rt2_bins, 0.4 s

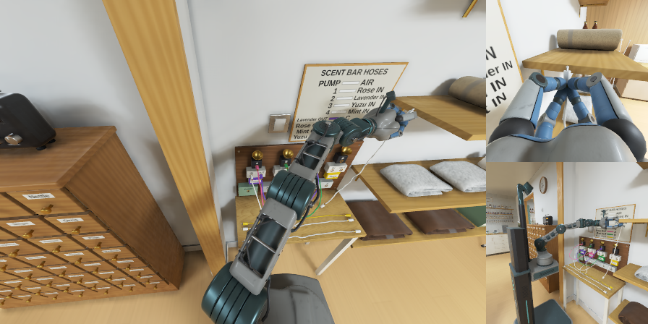R 491 -457 541, 23 -97 -2, -70 -15 -70, 5, tips 0 -15 156, 15 0 156, 0 9 158, -10 0 158. Base. Camera 24 154 811, 75 -8 -66, -11 -99 0

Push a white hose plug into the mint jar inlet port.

0 128 136 137 128 128 128 255 128 128 128 128 128 128 128 128 128 128 128 128 128 128 128
